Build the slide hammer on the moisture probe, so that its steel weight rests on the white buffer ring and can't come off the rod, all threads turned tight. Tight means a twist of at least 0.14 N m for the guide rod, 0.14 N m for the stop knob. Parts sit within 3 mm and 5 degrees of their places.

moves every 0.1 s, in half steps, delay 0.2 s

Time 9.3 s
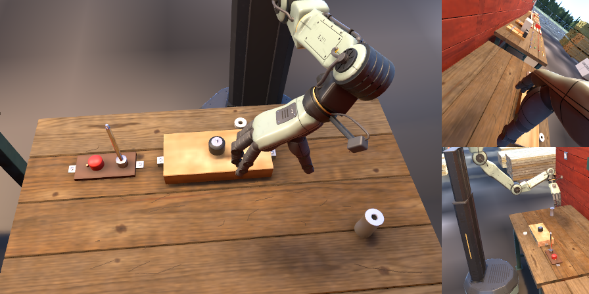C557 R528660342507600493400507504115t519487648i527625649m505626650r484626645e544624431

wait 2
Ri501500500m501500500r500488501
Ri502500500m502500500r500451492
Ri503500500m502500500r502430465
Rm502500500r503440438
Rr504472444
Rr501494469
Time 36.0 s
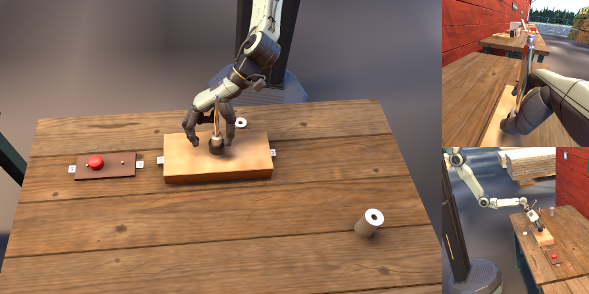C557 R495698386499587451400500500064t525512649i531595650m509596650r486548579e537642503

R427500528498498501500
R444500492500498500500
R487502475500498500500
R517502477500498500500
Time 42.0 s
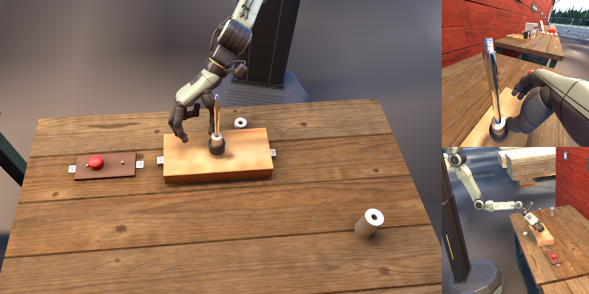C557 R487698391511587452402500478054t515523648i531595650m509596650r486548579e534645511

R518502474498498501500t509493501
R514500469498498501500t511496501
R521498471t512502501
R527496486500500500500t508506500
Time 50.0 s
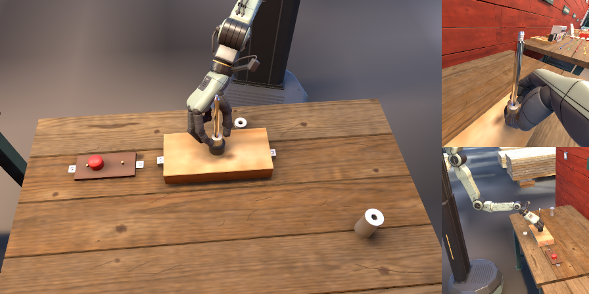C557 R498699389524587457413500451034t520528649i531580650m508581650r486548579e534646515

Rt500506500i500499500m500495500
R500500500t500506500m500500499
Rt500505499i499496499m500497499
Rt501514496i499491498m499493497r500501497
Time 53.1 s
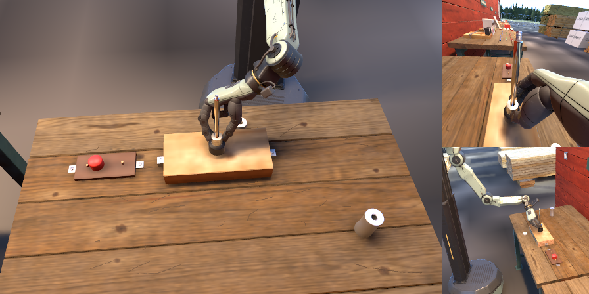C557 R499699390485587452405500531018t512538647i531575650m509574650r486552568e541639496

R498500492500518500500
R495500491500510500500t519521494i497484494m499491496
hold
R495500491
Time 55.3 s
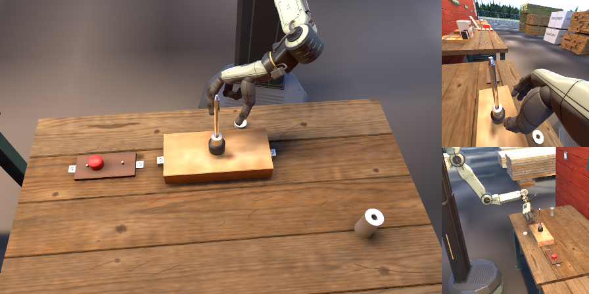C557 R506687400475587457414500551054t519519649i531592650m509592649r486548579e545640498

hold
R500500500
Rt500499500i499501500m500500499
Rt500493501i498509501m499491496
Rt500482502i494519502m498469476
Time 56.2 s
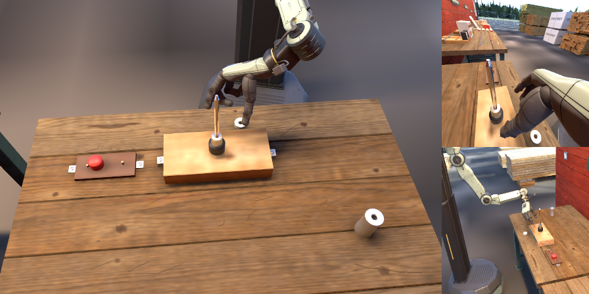C557 R506686401475587457414500551066t519502651i525612652m506563626r486548580e545640499

Rt500496499m500499492
hold
hold
R501502504t500504501i500499500
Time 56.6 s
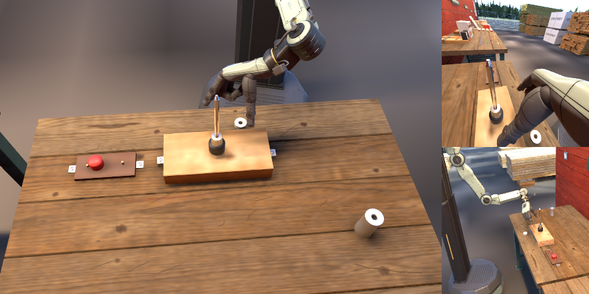C557 R506686401475587457414500551081t519487648i520623649m507552590r486548580e545640499

R507514519502494499500t500508501i500496501
R514528538504488499500t500510501i500493501
R525546562504480499500t500511500i500493499
R532560580504472499500t500511500i500495499
R535566592506470498500t500511500
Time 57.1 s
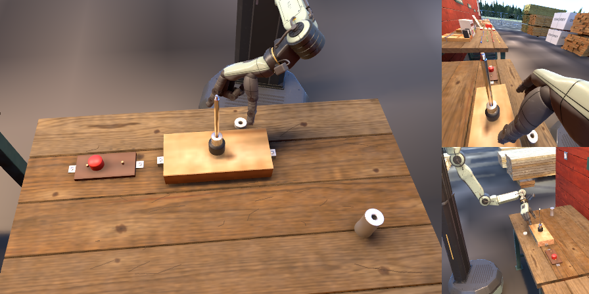C557 R508690405477588458412499547070t520495649i520615651m507552590r486548580e545643504

R534562588505472497500t500511500i500496499
R527550567503478497500t500511500i500493500
R518534543502484499500t500510500i500490500
R508518521t500503500i500490500
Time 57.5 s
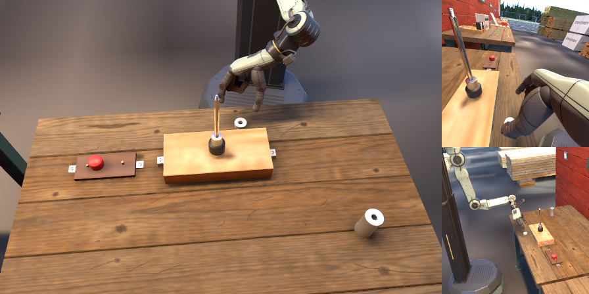C557 R516703424487590457404499527053t520508649i520609650m507552590r486548580e544649529

R502506506t500503500i500492500
Ri500497500
Rt500501500i500498500
Rt500508499i500491499m501500498r500500498
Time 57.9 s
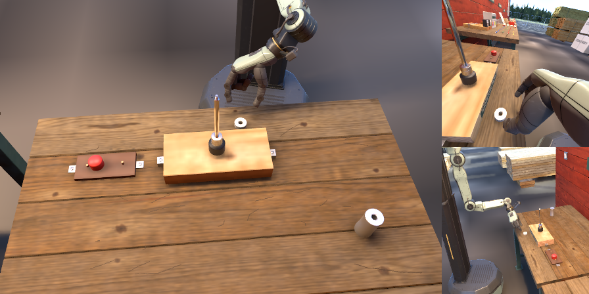C557 R518708430490590457402499520040t520516649i520598650m507552590r486548580e544650537

Rt499500500i500499500m501500500r500500501
Rt500499500r500500501
Rm500500501r500500501
hold
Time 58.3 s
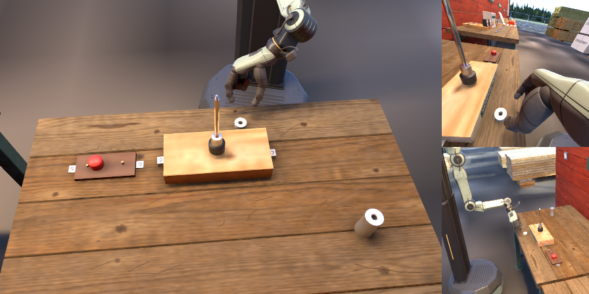C557 R518708430490590457402499520031t520521648i520591650m508552589r486548579e544650536

hold
R499520488t500501500i500499500
R497542474
R496550470
R497548472
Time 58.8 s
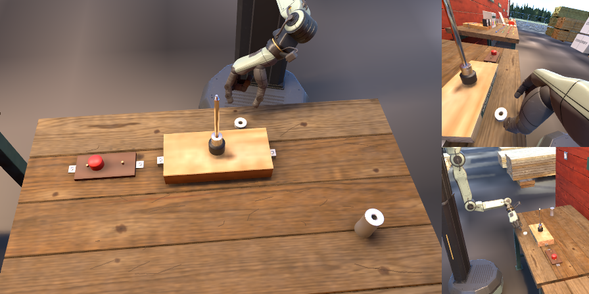C557 R518710429490590457402499520037t520518649i520594650m508552590r486548580e544650535

R496544478
R498534486
R500518492
hold
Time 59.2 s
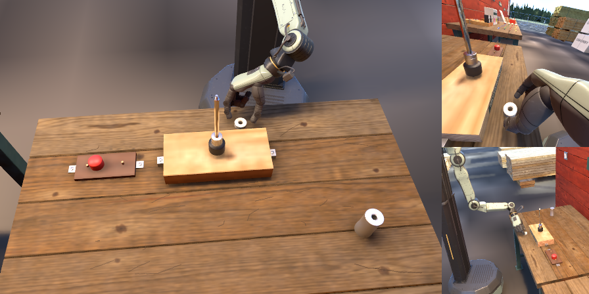C557 R517720423490590457402499521035t520519649i520594650m508552590r486548580e545649527

hold
hold
hold
hold
hold
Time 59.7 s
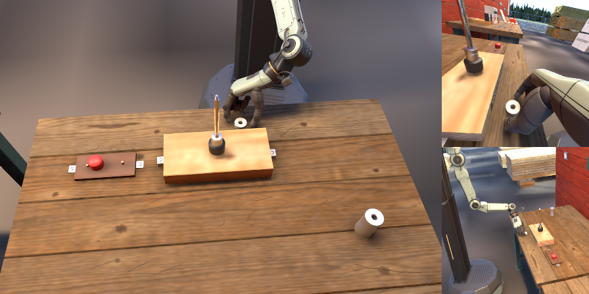C557 R517723421490590457402499520035t520519649i520594650m508552590r486548580e545649525

Rt500503500i500496500
R500498500t500505500i500494500
hold
R500500500t500504500i500494500
R500502500t500504500i500494500
Ri500494500
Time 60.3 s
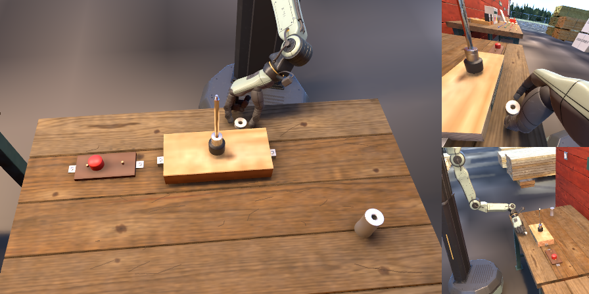C557 R517723421490590457402499520028t520523649i520588650m508552590r486548580e545649525

Rt499504500i500494500
Rt499504500i500494500
Rt500504500i501493500
Rt500501500i500497500
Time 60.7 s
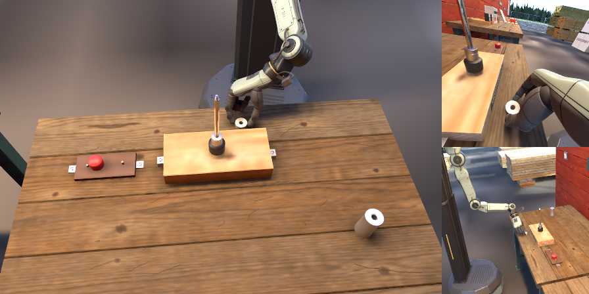C557 R517723421490590457402499520021t519527649i520581650m508552590r486548580e545649525

Rt501506499i501493498m500500498r500500499
Rt501512497i502488496m500499496r500500496
Rt501515497i502486496
Rm500500496r500500496
Rt501516497i502486497m500500496r500500497
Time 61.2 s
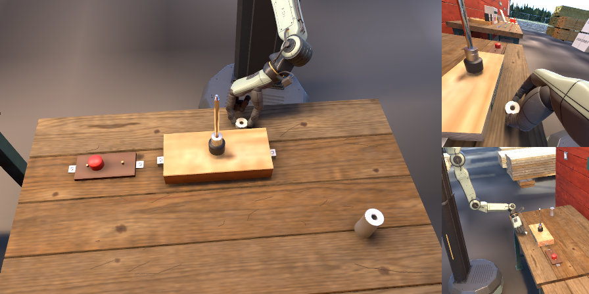C557 R517723421490590457402499520019t519527649i520579650m508552589r486548579e545649525

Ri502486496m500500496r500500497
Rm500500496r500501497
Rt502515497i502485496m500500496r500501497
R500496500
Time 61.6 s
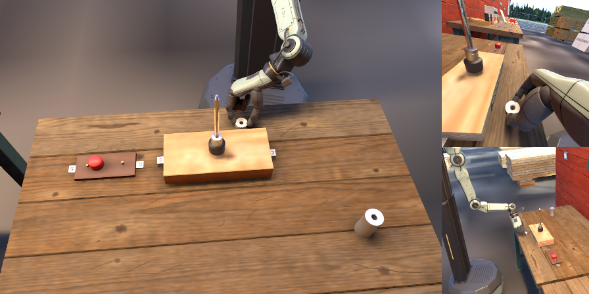C557 R517723421490590457402499520017t519529649i521578650m508552583r487548574e545649525

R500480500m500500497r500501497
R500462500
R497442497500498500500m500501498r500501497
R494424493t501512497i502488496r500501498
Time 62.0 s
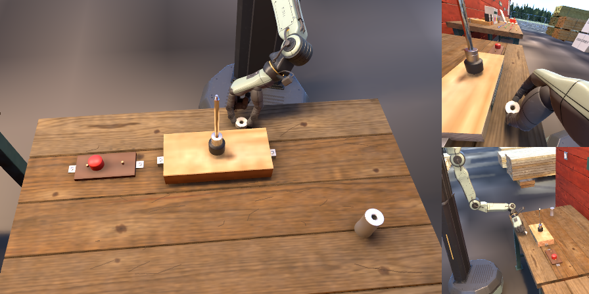C557 R517722421490590457402499520017t519529649i520578650m508552579r486549571e545649526

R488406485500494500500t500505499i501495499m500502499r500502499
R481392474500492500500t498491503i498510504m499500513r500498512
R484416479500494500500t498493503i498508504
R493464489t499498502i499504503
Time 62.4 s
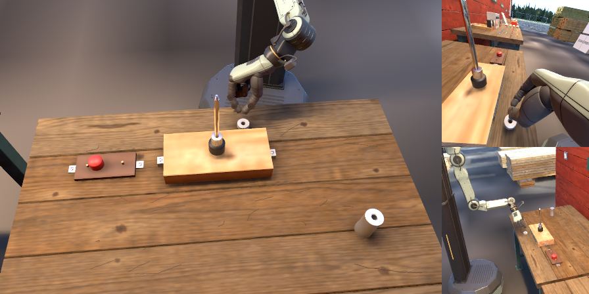C557 R516705420492590457402499518000t521544645i523562646m508553577r486551568e544649528

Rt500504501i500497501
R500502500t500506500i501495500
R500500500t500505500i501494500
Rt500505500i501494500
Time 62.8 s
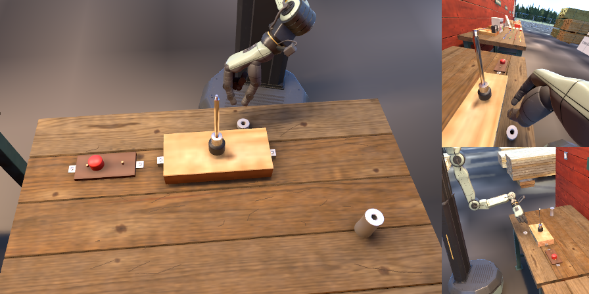C557 R514694417493590457401500515002t520540648i521569651m508552590r486549580e544649526

R500502500t500499500i499504500
R505518503t500494500i498512500
R510532508t500490500i499513499
R511540509t500489500i498516500
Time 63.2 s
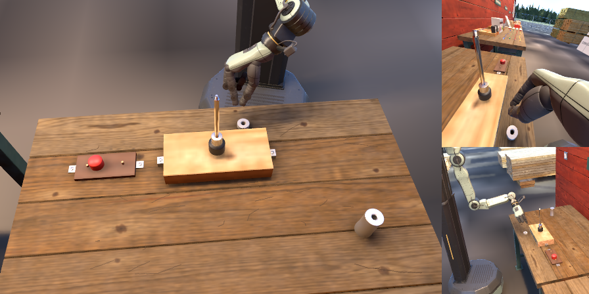C557 R514694417493590457401499515000t520545649i522563651m507552590r486549580e544649527

R511542509500502500500t500489500i499512499
R513544509t500489500i499512500
R513544509t500488500i499510499
R512542507499502498500t500489500i499510500
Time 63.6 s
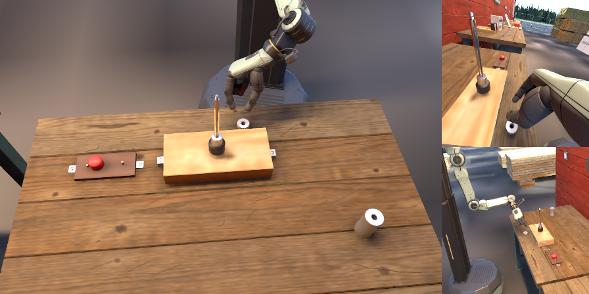C557 R516702419492590457401499516015t520533649i520581651m508553590r486549580e544649528

R510540508t500493500
R507536504
R503532503
R502526501
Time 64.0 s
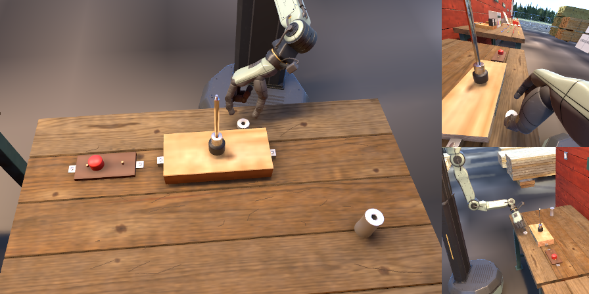C557 R518711420492590457401500517033t519520649i520592650m508553590r486549580e544649528

R501522502
R500522500
R500522500
R500522500
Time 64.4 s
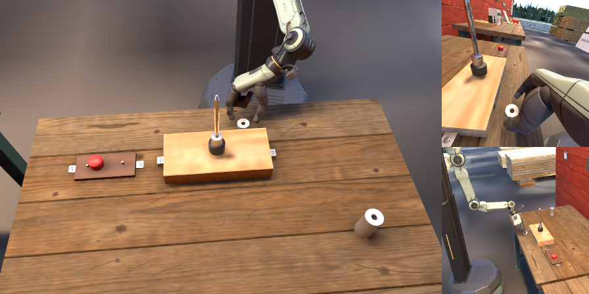C557 R519718421492590457401500517035t519519649i520593650m508553590r486549580e545649527

R500520500
R500512500
hold
hold
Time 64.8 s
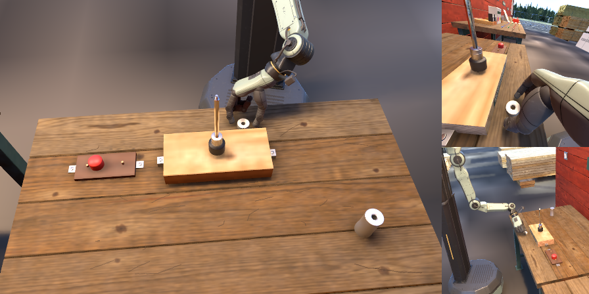C557 R519723421493590457401500517035t519519649i520593650m508553590r486549580e545649526

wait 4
R500498500t500503500i500497500
Rt500506500i500494500
hold
R500502500t500505500i500494500
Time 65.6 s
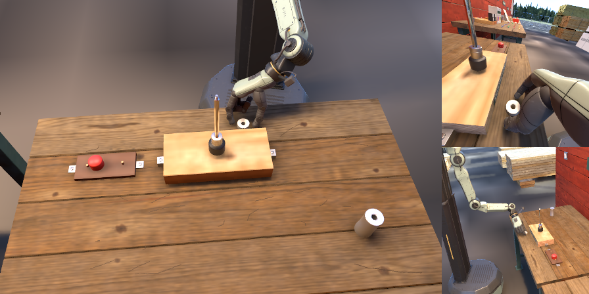C557 R519723421493590457401500517034t520519649i520593650m508553590r486549580e545649526

Rt500504500i500494500
Ri500494500
Rt500504500i501493500
Rt500504500i501493500
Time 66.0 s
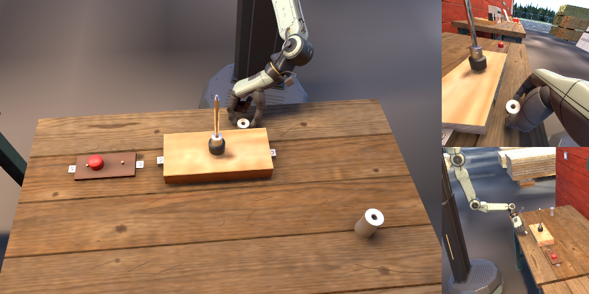C557 R519723421493590457401500517023t520526649i520585650m508552590r486549580e545649526

Rt500504500i501493500
Rt500503500i500496499
Rt500508498i501491497m500500497r500500498
Rt501514497i502487496m500500496r500500496
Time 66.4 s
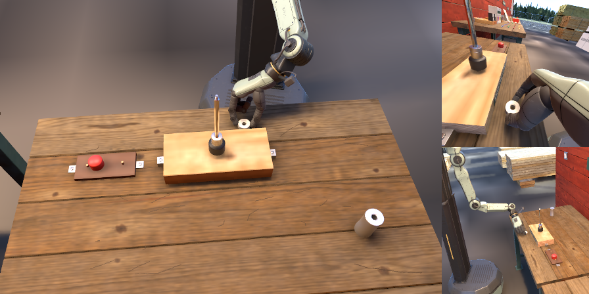C557 R519723421493590457401500517019t520528649i521580651m508552590r486549580e545649526

Rt501515496i502486496
Rt501514497i501488497m500500496r500500496
Rt500509498i500492498m500500496r500500497
Rt500507499i500494499r500500497
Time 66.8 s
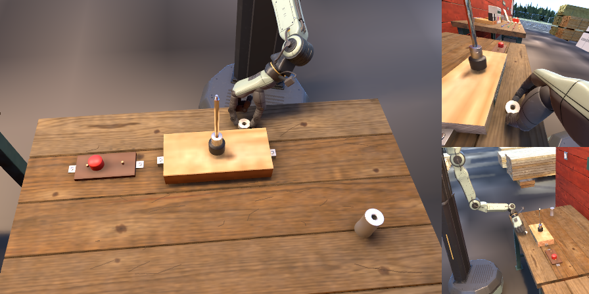C557 R519723421493590457401500517018t520529649i521579650m508553586r486549576e545649526

Ri501493499m500500496r500501497
Rr500501497
Rm500500496r500501497
hold
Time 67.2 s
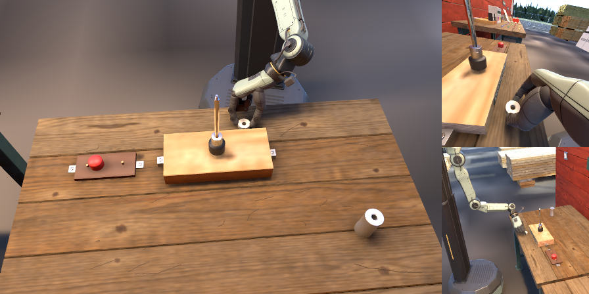C557 R519723421493590457401500517018t520529649i520580651m508553581r486549572e545649526

R500498500
R500482500
R498466501t501506499i501493498m500501501r500501500
R498450499i501494498
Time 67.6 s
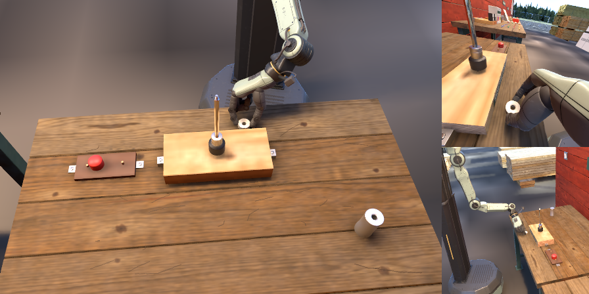C557 R519722421493590457401500517018t520529649i520579651m508553578r486550570e545649526

R495438497500498500500r500500501
R488414487500496500500
R480394479500494500500t501508499i501492499
R476382473500492500500t500509498i501491498m500500499r500501499
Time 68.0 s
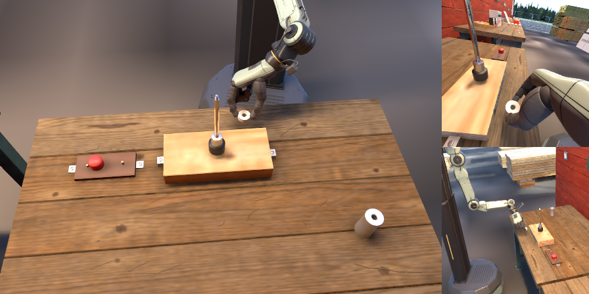C557 R518710420493590457401500516019t520528649i521579650m508553579r486550570e544649528

R474380472501492502500t500510498i501490498m500500498r500501498
R473378470501492502500t500511498i501489497
R473380470500492500500t501512498i502488497m500500498r500501498
R468382467500492500500
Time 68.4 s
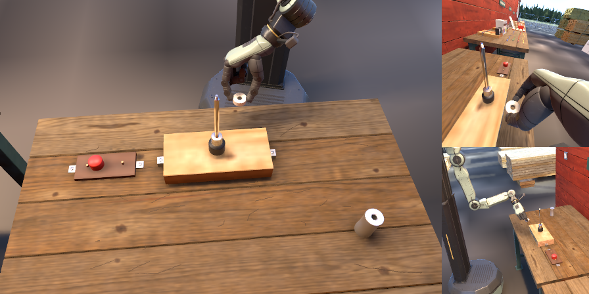C557 R513684415496590457401500510018t520529649i520579650m508554578r486551569e544649526

R462388460500490500500
R453402450500486500500
R448416446498484501500t501508498i501492498
R456438454498486501500t501505499i500494499m500500501r500499501
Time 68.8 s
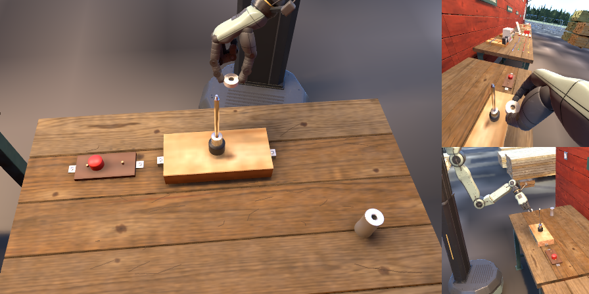C557 R507662408499590456400500504018t519529649i521579650m508553576r486552568e542646514

R469460469498490501500m500500502r500499502
R486482485t501507499
R497494497t501506499m500500502r500499502
Rm500500502
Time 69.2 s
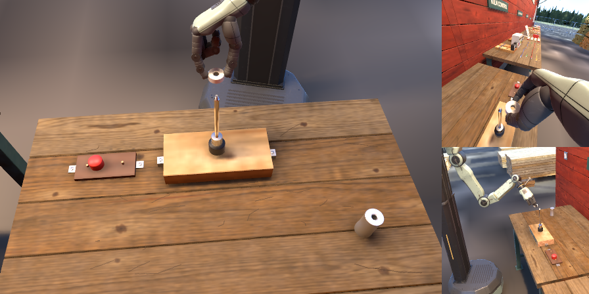C557 R497647398504590456400501493019t520529649i520580650m508553577r486551569e537642502

hold
Rr500500501
hold
R500500500
hold
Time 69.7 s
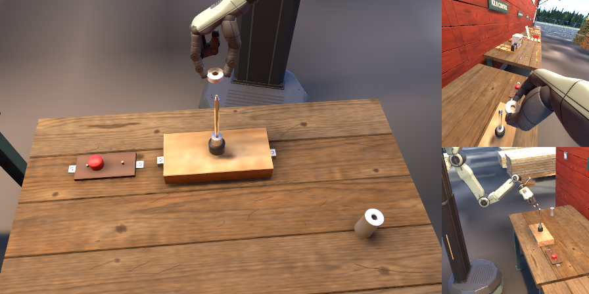C557 R497647398503590456400500493019t520529649i520580651m508553579r486550571e537641502

hold
R502506483
R504512468
R505514464
R503516466t500505499m500500501
R501520479
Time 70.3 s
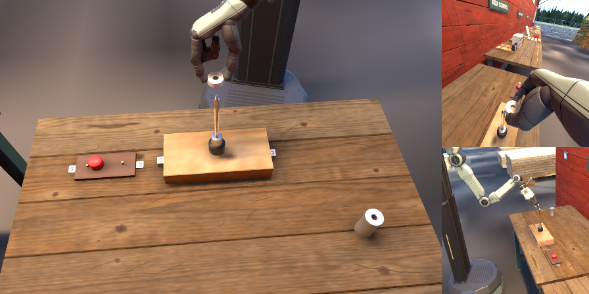C557 R498648394503590456400500493019t520529649i520580651m508553579r486550571e537641500

R500520492
R500520500t500506499
R501522502
R500524500
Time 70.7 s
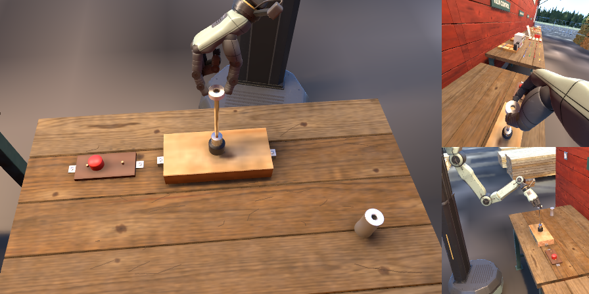C557 R498652389503590456400500493019t520528649i520580651m508553580r486550571e537639497

R500528500
R500542500
R501558502
R501568502
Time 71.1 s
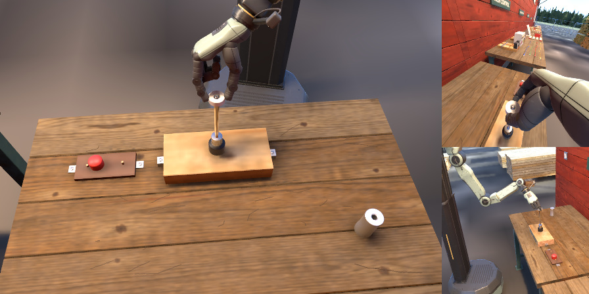C557 R498658389503590456400500493019t520528649i520580651m508553580r486550571e537640499

R500570500
R500570500
R500570500t500507499i501492498m500500499r500500499
R501568502t500509499i501491498m500500498r500500498
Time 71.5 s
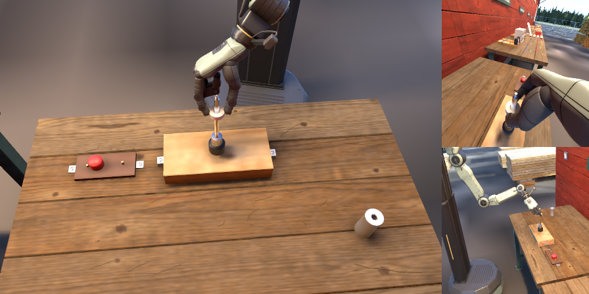C557 R498672389503590456400500493019t520528649i520580651m508553580r486550571e538642503

R501564502t501510498i502490497m500501497r500501498
R500548500t501511498i502489498r500501498
R500530500t501512497i502488497r500501498
R500520500t501510498i501490498m500500499
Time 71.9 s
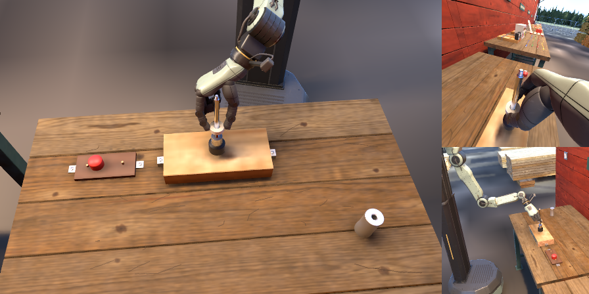C557 R498687389503590456400500493018t519529649i520579650m508553578r486551569e538643506

R501516502t501506499i501493499
R500508500i500494499m500500501r500499501
R500504500t501505499m500499502r500499502
R500502500m500499503r500499503
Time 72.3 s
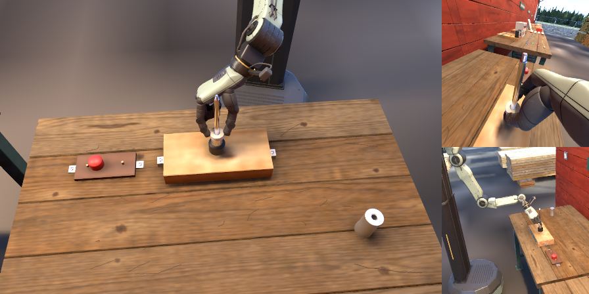C557 R498692389503590456400500493019t520529649i521579650m508554576r486552568e538643506

hold
Rt500507499i501493498
hold
Rt500508499
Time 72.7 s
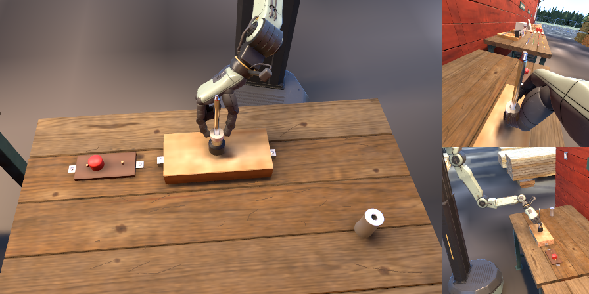C557 R498693389503590456400500493019t520528649i520579651m508553579r486550570e538643506

Rt500506499i501495499
Rt500507499i501493499
Rt500508498i501492498m500501499r500500499
Rt500506499i501493499
R500500500t500502500i500498500m500500499
Rt500499500i500501500m500499501r500500501
Rr500500501
Rt500499500i500501500
Rt500499500i500501500
R499498502t500497500i499503500
R498486515t500494500i499508500m500500503r500499503
R498470532t500491500i499511499m500500506r500498505
